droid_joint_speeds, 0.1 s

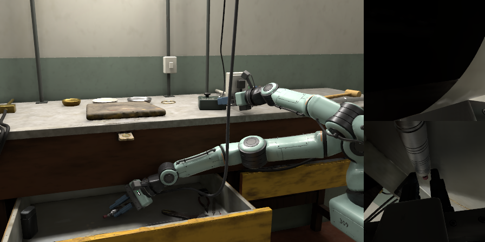R joints 36 76 57 29 -75 18 122, 643 -472 28, 80 -17 -57, -39 57 -72, 21. L joints -71 84 30 25 86 -24 51, 179 -607 369, 41 -89 -22, 91 42 0, 42. Torso joints 161. Camera 747 617 599, -29 -93 -23, -95 30 0

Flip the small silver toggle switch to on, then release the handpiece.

[0.00, 0.00, -0.01, 0.00, -0.01, 0.00, 0.01, 0.79, 0.02, -0.07, -0.10, 0.15, -0.12, 0.02, 0.24, 0.52, 0.000]
